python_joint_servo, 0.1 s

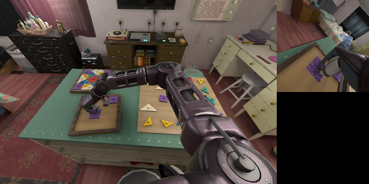R joints 80 30 -96 93 90 -44 -15, 491 30 937, 0 -1 -100, 25 97 -1, 3, tips 13 27 105, 13 47 106, 6 37 57, -8 34 52, -18 34 46. Torso joints 703. Base. Head -28 48. Camera 116 -33 1423, 59 -32 -74, -47 -88 0
arm.servo_j([1.398, 0.517, -1.667, 1.631, 1.564, -0.772, -0.259])
arm.gripper.move(0.003)
arm.move_thumb(0.013, 0.027, 0.105)
arm.move_index(0.013, 0.047, 0.106)
arm.move_middle(0.006, 0.037, 0.057)
arm.move_ring(-0.008, 0.034, 0.052)
arm.move_little(-0.018, 0.034, 0.046)
torso.move(0.703)
base.move(0.000, 0.000, 0.000)
head.move(-0.487, 0.836)

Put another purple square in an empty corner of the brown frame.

arm.servo_j([1.410, 0.371, -1.695, 1.564, 1.494, -0.752, -0.124])
arm.gripper.move(0.000)
arm.move_thumb(0.013, 0.032, 0.103)
arm.move_index(0.014, 0.041, 0.104)
arm.move_middle(0.005, 0.037, 0.057)
torso.move(0.701)
